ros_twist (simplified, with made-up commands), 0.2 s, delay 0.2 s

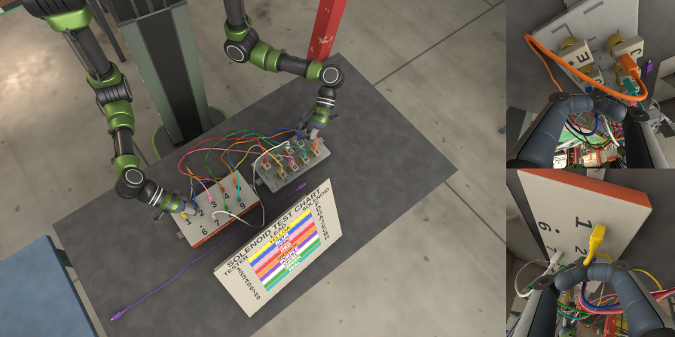R 533 -151 902, 15 47 -87, -87 -37 -34, 0, tips 0 -12 146, 12 -22 97, -12 9 143. L 468 312 910, 4 -47 -88, 92 -32 21, 0, tips 0 11 145, 12 22 98, -12 -9 143. Base. Camera 881 -116 1979, -33 18 -93, 46 89 1

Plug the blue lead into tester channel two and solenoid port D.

right_twist: {linear: {x: 0.000, y: -0.001, z: -0.024}, angular: {x: 0.00, y: 0.00, z: 0.00}}
right_gripper: {position: 0.000}
right_thumb: {thumb_x: 0.000, thumb_y: 0.000, thumb_z: 0.000}
right_index: {index_x: 0.000, index_y: 0.000, index_z: 0.000}
right_middle: {middle_x: 0.000, middle_y: 0.000, middle_z: 0.000}
left_twist: {linear: {x: -0.006, y: 0.001, z: -0.025}, angular: {x: 0.00, y: 0.00, z: 0.00}}
left_gripper: {position: 0.000}
left_thumb: {thumb_x: 0.000, thumb_y: 0.000, thumb_z: 0.000}
left_index: {index_x: 0.000, index_y: 0.000, index_z: 0.000}
left_middle: {middle_x: 0.000, middle_y: 0.000, middle_z: 0.000}
cmd_vel: {linear: {x: 0.000, y: 0.000}, angular: {z: 0.00}}
